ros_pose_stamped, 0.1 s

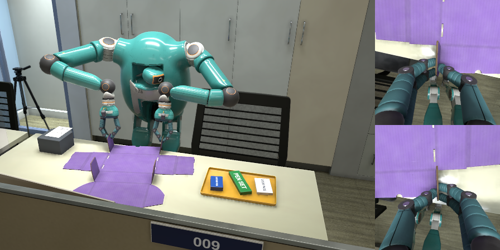R 400 -121 67, 28 9 -96, 10 -99 -6, 0, tips 0 -8 145, 12 8 146, -12 7 146. L 377 128 63, 29 -2 -96, 8 -100 4, 0, tips 0 8 145, 12 -8 146, -12 -6 146. Base. Camera 1747 442 762, -90 -13 -41, -15 99 2
right_pose: {position: {x: 0.4000, y: -0.1213, z: 0.0674}, orientation: {x: -0.988, y: -0.047, z: -0.142, w: 0.037}}
right_gripper: {position: 0.0000}
right_thumb: {thumb_x: 0.0000, thumb_y: -0.0075, thumb_z: 0.1449}
right_index: {index_x: 0.0115, index_y: 0.0078, index_z: 0.1464}
right_middle: {middle_x: -0.0115, middle_y: 0.0072, middle_z: 0.1459}
left_pose: {position: {x: 0.3772, y: 0.1284, z: 0.0633}, orientation: {x: 0.988, y: 0.045, z: 0.144, w: 0.016}}
left_gripper: {position: 0.0000}
left_thumb: {thumb_x: 0.0000, thumb_y: 0.0080, thumb_z: 0.1451}
left_index: {index_x: 0.0115, index_y: -0.0077, index_z: 0.1461}
left_middle: {middle_x: -0.0115, middle_y: -0.0065, middle_z: 0.1464}
base: {forward: 0.0000, left: 0.0000, turn_left: 0.000}

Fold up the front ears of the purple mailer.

right_pose: {position: {x: 0.4000, y: -0.1213, z: 0.0734}, orientation: {x: -0.988, y: -0.048, z: -0.142, w: 0.037}}
right_gripper: {position: 0.0006}
right_thumb: {thumb_x: 0.0000, thumb_y: -0.0095, thumb_z: 0.1449}
right_index: {index_x: 0.0115, index_y: 0.0088, index_z: 0.1464}
right_middle: {middle_x: -0.0115, middle_y: 0.0082, middle_z: 0.1459}
left_pose: {position: {x: 0.3772, y: 0.1284, z: 0.0693}, orientation: {x: 0.988, y: 0.045, z: 0.144, w: 0.016}}
left_thumb: {thumb_x: 0.0000, thumb_y: 0.0100, thumb_z: 0.1451}
left_index: {index_x: 0.0115, index_y: -0.0097, index_z: 0.1461}
left_middle: {middle_x: -0.0115, middle_y: -0.0075, middle_z: 0.1464}
base: {forward: -0.0001, left: -0.0002, turn_left: 0.000}
